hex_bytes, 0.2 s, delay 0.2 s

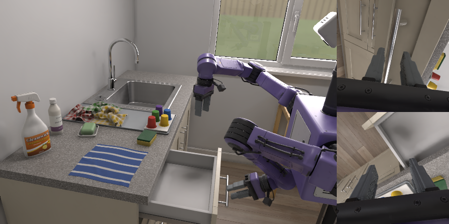R 169 477 1094, 0 100 0, -58 0 -81, 60. L 292 743 876, -85 50 18, -49 -87 11, 32. Base. Camera 1555, 2 41 91, 100 -4 0

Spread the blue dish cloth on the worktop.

7FE8009148008008005DE7FF71188A800800800A9B800800800
